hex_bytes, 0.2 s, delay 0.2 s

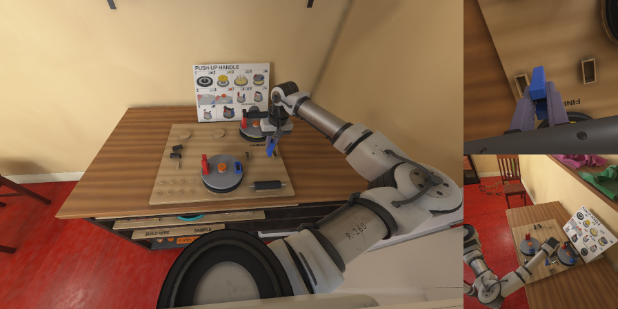R 164 461 460, 0 100 0, -100 0 -6, 15. Base. Head -4 49. Camera 569, 0 75 66, 100 0 0

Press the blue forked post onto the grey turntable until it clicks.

91FA05789800800800FEC800800800800800
